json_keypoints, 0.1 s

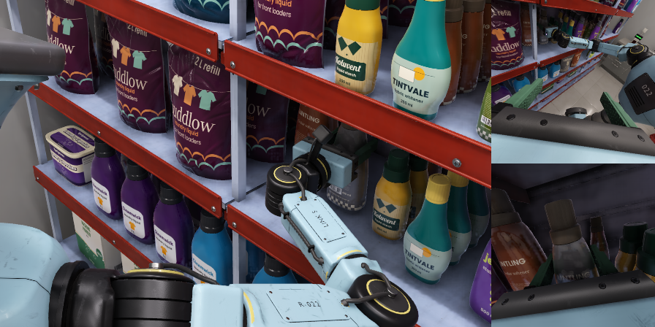R 597 -525 144, 77 -64 4, -64 -77 2, 64. L 446 87 289, -19 -87 -46, -98 16 11, 110. Camera -460 -353 751, 85 3 -53, 3 -100 0
{"right": {"points": [505.0, -448.1, 138.6, 624.1, -492.4, 143.3, 570.4, -557.0, 144.6]}, "left": {"points": [469.4, 190.9, 344.3, 382.4, 97.2, 296.4, 509.9, 76.6, 281.6]}}

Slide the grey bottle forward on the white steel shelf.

{"right": {"points": [504.3, -446.4, 144.4, 621.5, -492.9, 149.5, 571.4, -553.1, 150.7]}, "left": {"points": [468.5, 191.6, 344.6, 381.5, 97.9, 296.7, 509.1, 77.3, 281.9]}}
